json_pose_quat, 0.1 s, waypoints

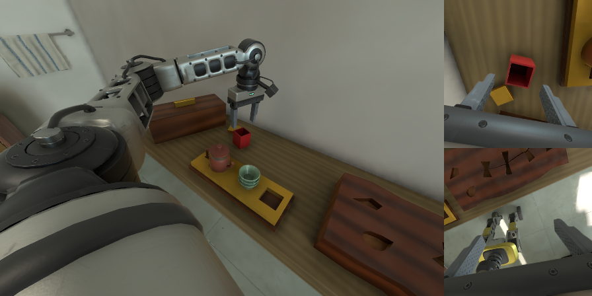R 328 -236 378, 0 0 -100, 0 -100 0, 110. L 461 388 104, 0 0 -100, -99 15 0, 72. Base. Head 50 41. Camera 94 65 403, 48 58 -66, 77 -64 0
{"right": {"position": [0.328, -0.236, 0.378], "rotation": [0.000, -1.000, 0.001, -0.001], "gripper": 0.110}, "left": {"position": [0.461, 0.388, 0.104], "rotation": [0.001, -0.653, 0.758, 0.001], "gripper": 0.072}, "base": [0.000, 0.000, 0.000], "head": [0.878, 0.721]}

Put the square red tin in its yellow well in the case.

{"right": {"position": [0.329, -0.235, 0.378]}, "left": {"position": [0.460, 0.388, 0.100], "rotation": [0.001, -0.648, 0.761, 0.001]}, "base": [0.000, 0.000, 0.001], "head": [0.879, 0.718]}
